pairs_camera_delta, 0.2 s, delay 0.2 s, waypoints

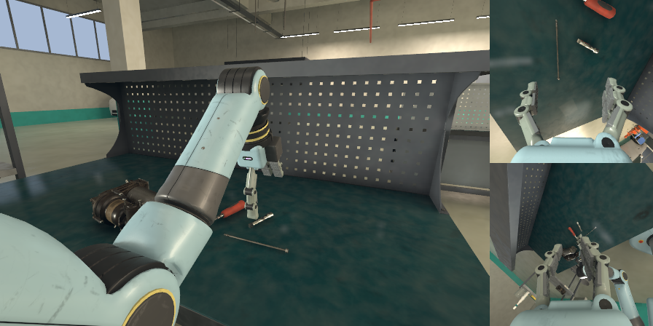R 290 -286 384, -23 71 66, 20 70 -68, 34. L 41 67 525, 19 79 59, 38 -61 69, 104. Head 26 16. Camera 338, 0 -96 -27

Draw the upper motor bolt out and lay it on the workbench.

R: position x=+0 y=+0 z=+0 rotation rx=+0.0 ry=+0.0 rz=+0.0 | L: position x=-8 y=-13 z=-2 rotation rx=+2.6 ry=+0.7 rz=-1.2
